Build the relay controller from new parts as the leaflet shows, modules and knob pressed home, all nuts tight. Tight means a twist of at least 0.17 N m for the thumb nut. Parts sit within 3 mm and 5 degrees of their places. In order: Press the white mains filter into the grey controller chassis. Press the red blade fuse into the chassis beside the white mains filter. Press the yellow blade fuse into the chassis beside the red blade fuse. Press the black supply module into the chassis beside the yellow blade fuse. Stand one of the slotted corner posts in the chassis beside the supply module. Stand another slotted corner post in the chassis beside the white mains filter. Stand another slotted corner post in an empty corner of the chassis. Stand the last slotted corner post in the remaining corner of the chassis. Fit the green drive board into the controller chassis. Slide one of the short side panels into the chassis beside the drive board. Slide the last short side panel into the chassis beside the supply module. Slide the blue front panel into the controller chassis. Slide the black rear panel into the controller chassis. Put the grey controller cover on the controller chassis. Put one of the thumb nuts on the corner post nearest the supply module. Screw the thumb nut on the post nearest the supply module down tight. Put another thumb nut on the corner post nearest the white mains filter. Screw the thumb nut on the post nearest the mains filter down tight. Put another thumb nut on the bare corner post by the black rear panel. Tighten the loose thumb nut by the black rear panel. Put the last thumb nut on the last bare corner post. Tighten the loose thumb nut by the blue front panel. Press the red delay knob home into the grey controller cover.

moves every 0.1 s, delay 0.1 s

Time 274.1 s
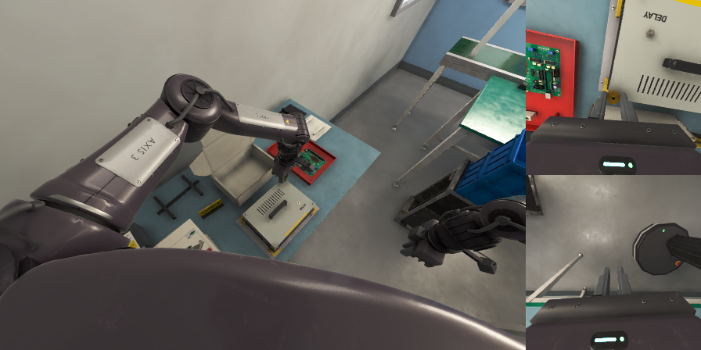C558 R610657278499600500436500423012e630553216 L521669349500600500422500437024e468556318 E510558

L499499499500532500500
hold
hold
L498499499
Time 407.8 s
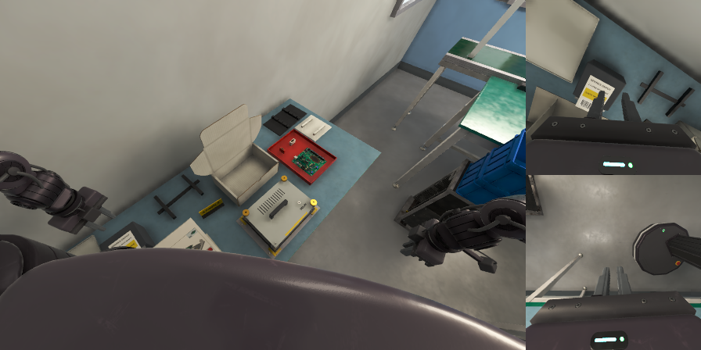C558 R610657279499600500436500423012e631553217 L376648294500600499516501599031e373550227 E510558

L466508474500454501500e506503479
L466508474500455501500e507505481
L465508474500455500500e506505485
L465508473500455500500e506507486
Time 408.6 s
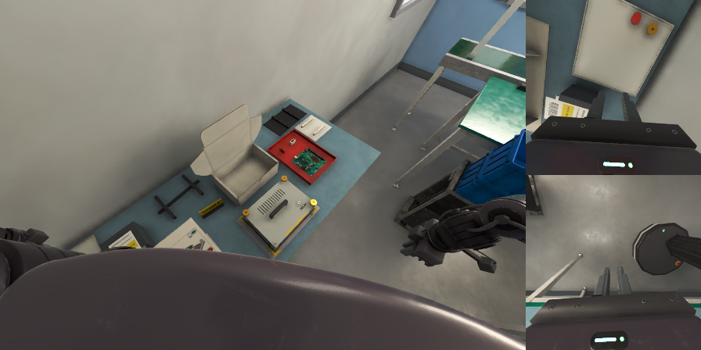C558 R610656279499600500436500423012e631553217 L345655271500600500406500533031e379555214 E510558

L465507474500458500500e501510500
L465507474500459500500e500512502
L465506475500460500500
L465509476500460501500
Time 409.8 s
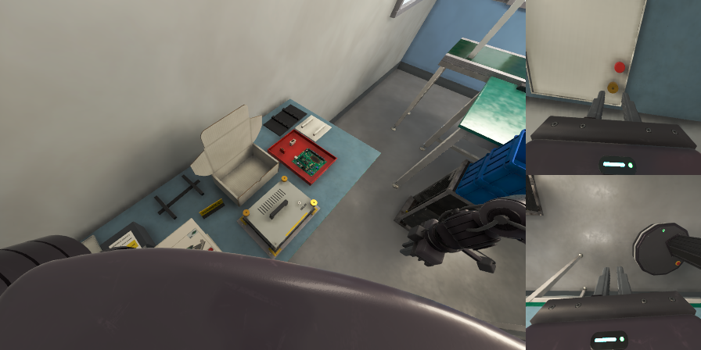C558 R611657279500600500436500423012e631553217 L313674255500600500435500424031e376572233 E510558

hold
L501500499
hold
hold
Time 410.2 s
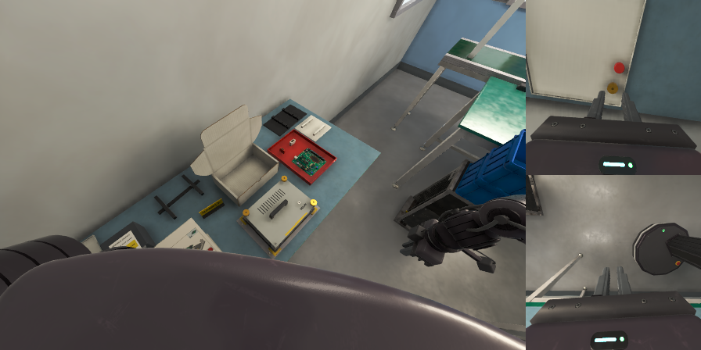C558 R610657279499600500436500423012e631553217 L313674255500600500435500424031e376572233 E510558

L502499499
hold
hold
hold
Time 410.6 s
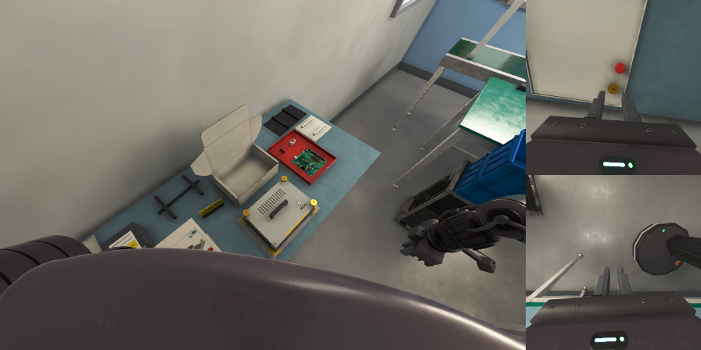C558 R610657279499600500436500423012e631553217 L314674255500600500435500424031e376572232 E510558

L501504499
L500510499
L500517500501500500500
L500521500
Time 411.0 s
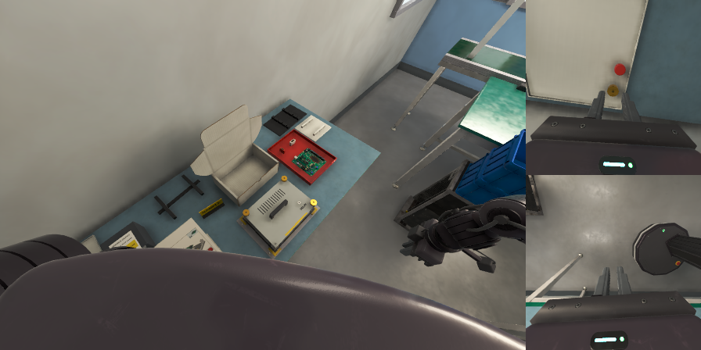C558 R610657279499600500436500423012e631553217 L314678255500600500435500424031e376575235 E510558

L499517499
L500511499
L502506499
hold
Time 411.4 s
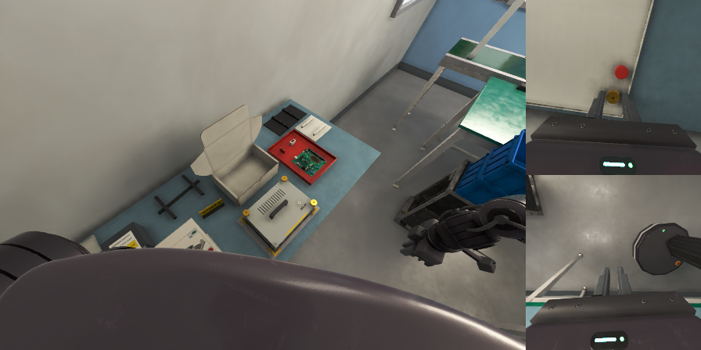C558 R610657279500600500436500423012e631553217 L314684255500600501435501424031e378581242 E510558

hold
hold
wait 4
L500498499
hold
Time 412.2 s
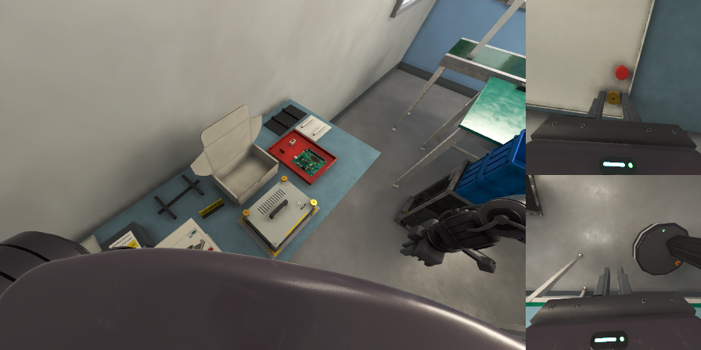C558 R610657279499600500436500423012e631553217 L314684255500600500435500424031e378581242 E510558

hold
hold
L501499499500500500470
hold
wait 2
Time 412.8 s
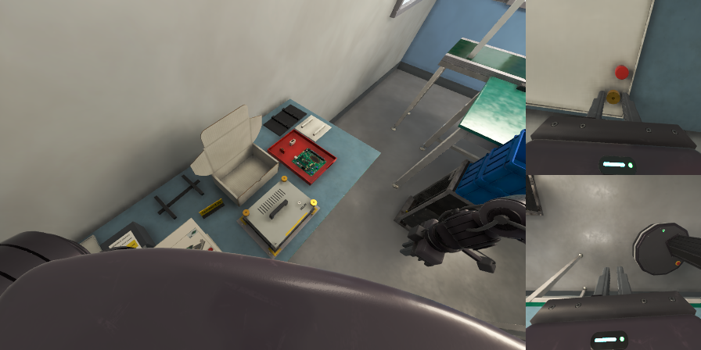C558 R610657279499600500436500423012e631553217 L314684255500600500435500424024e378581242 E510558

hold
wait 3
L501494499
L502487499
L507477497e502492463
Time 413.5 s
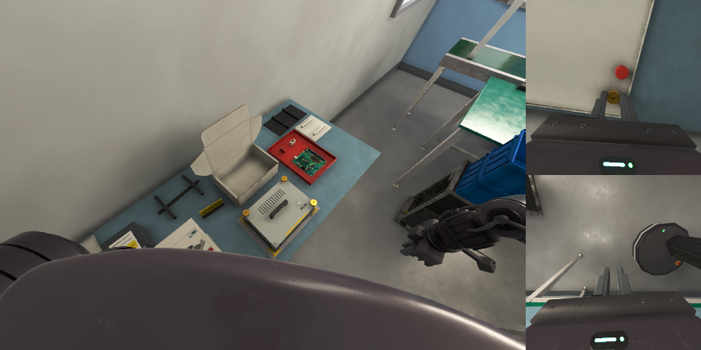C558 R610657279500600500436500423012e631553217 L314682255500600500435500424024e377579238 E510558

L514468496e505488453
L523464502e508486454
L532466512500501500500e509484462
L539471522500504500500e505476471
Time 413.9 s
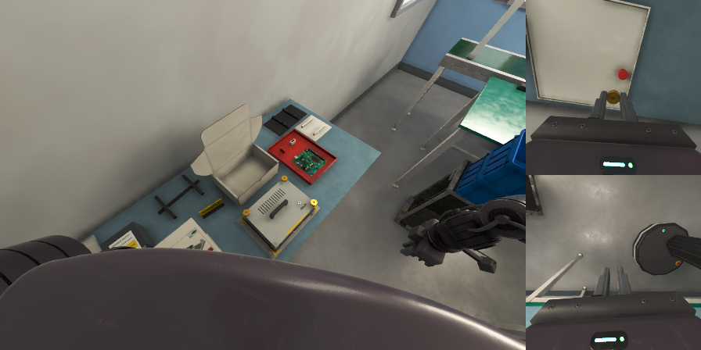C558 R611656279500600500436500423012e631553217 L321669256500600500435500424024e381573219 E510558

L546478531501507500500e500469481
L550483535501510499500e496467492
L551483535500511499500e495474500
L551483534500512499500e495479504
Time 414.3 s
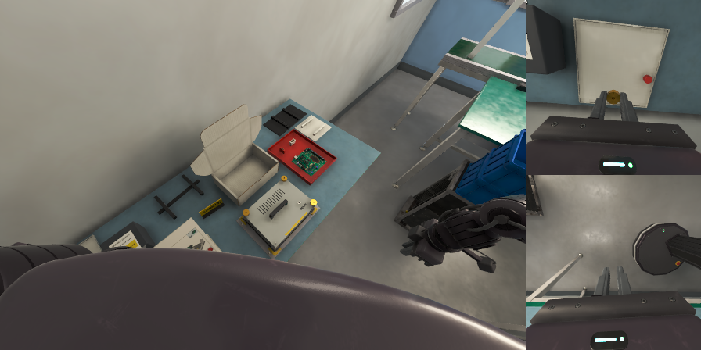C558 R610656279499600500436500423012e631553217 L341659269499600500427499432024e380560213 E510558

L549483533500513499500e494482508
L549484534500514499500e492485514
L549484535500514499500e490487521
L548485534500514499500e489486526
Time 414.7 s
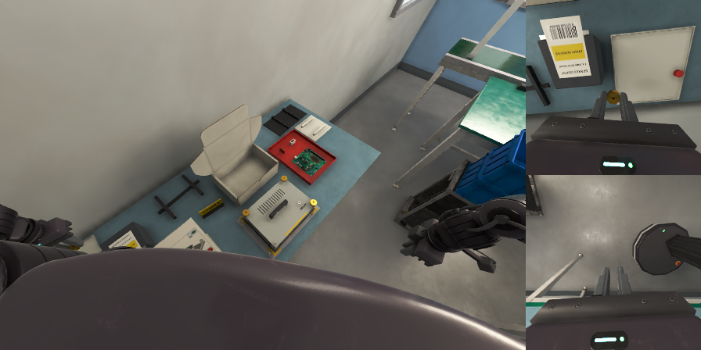C558 R610656279499600500436500423012e631553217 L363652284500600500414500448024e376553220 E510558

L548485534500515499500
Re500499500 L549486534501515500500e491492535
L550487532501515500500
L552489529500516499500
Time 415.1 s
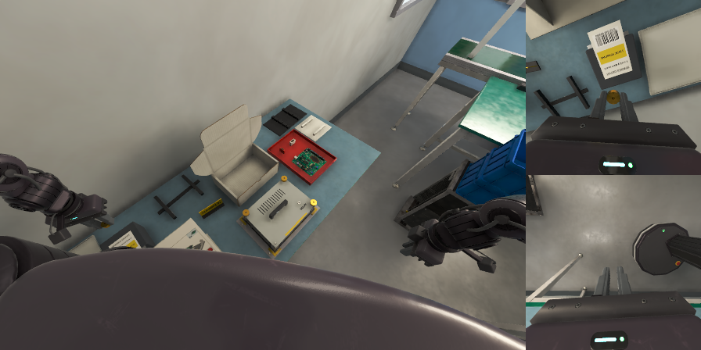C558 R610656279499600500436500423012e631553217 L384646299500600500405500469024e372550234 E510558

L554491526500517499500
L557493521500516500500
L558494516500516500500
L559494514500516500500
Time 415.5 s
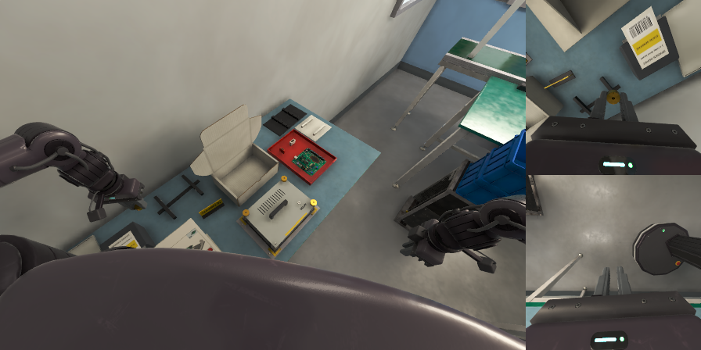C558 R610656279499600500436500423012e631553216 L409642310500600500400500493024e371551255 E510558

L559496512500516500500
L560497511500516499500e517503558
L560498510500516499500e523501559
L560500508501516500500e530500559
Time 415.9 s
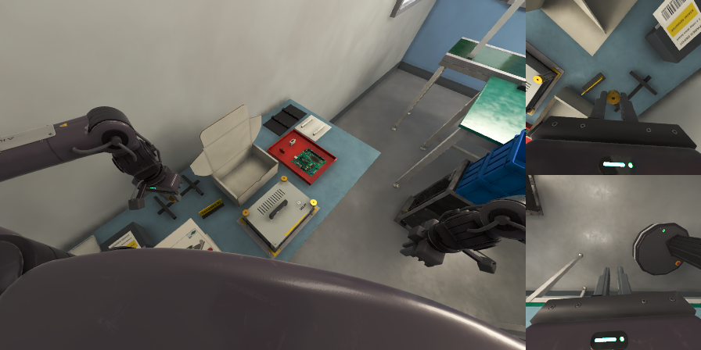C558 R610657279499600500436500423012e631553216 L435641316500600500402500518024e379553280 E510558

L560502506500515500500e538497559
L561504503500515499500e545492556
L561505500500515499500e551490550
L559506492500514500500e553496543
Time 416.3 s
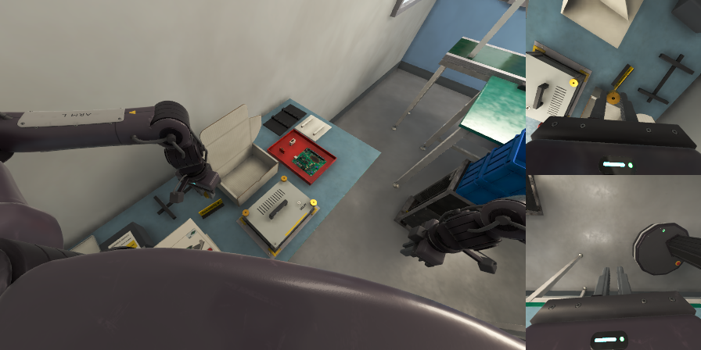C558 R610657278499600500436500423012e631553216 L462643318500600500409500541024e398550304 E510558

L557507483500513500500e553504536
L552508473500512499500e551507527
L548508465500512499500
L545509459500511499500
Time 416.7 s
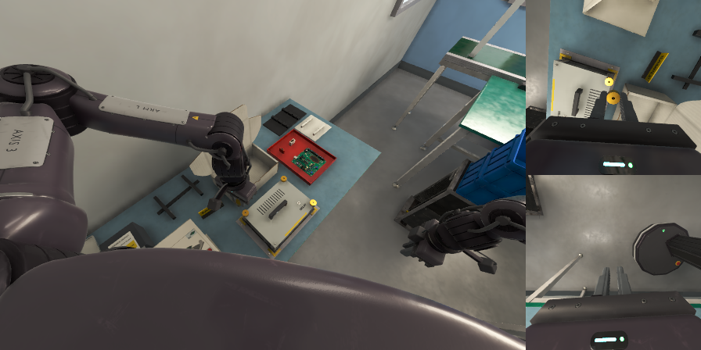C558 R610657278499600500436500423012e630553215 L487646310500600500418500558024e421552317 E510558

L542509456500510499500e559503513
L538512459500507500500e560503508
L533518463500504500500e553513502
L524525473e538519498
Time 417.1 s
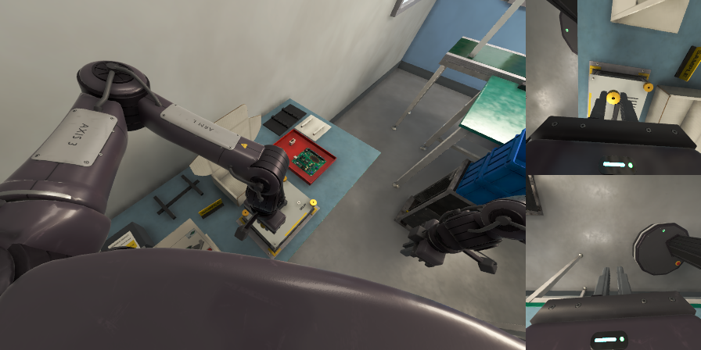C558 R610657278499600500436500423012e630553216 L505651292500600500427500568024e447556321 E510558

L513530484
L505526493
L500517497e501517497
L499508499e498512498
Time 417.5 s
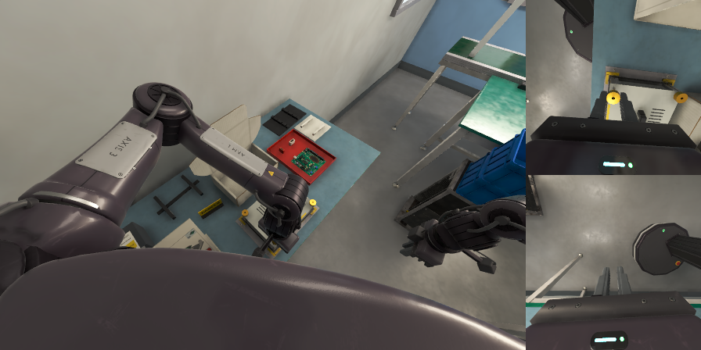C558 R609657278499600500436500423012e630553216 L511663286500600500427500568024e452565320 E510558

L499503499
hold
hold
hold
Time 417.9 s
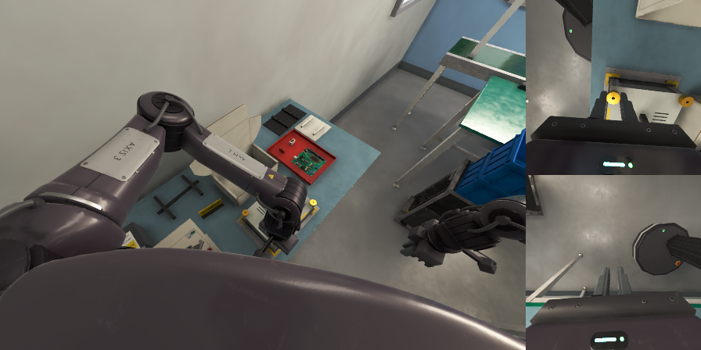C558 R610656278499600500436500423012e630553216 L511665286500600500427500568024e452566320 E510558

hold
L498499499
L497499499
hold
hold
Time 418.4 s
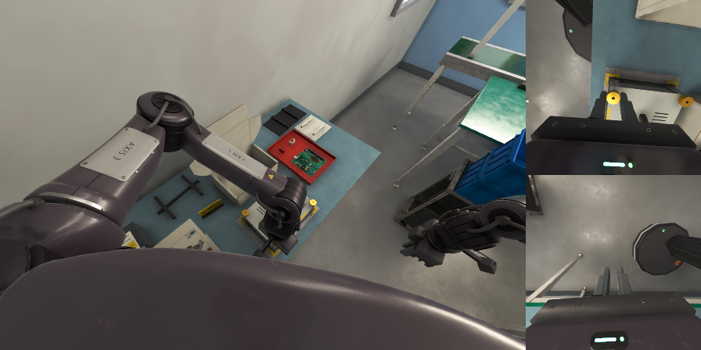C558 R610656278499600500436500423012e630553216 L510665286500600500427500568024e452566320 E510558

L499502500
L499505501
L499506501
L499506500
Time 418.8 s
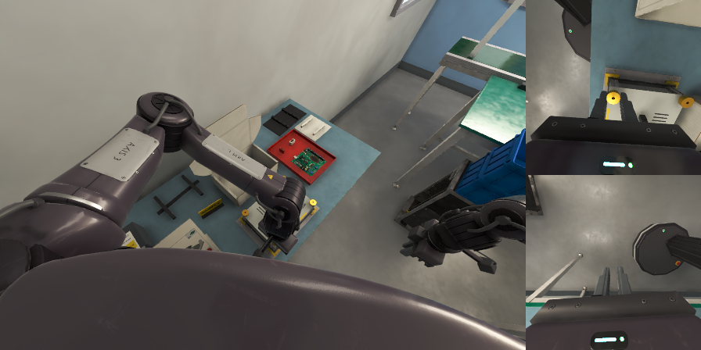C558 R610656278499600500436500423012e630553216 L510666286500600500427500568024e452567320 E510558

L499506499
L500505499
hold
L500500500
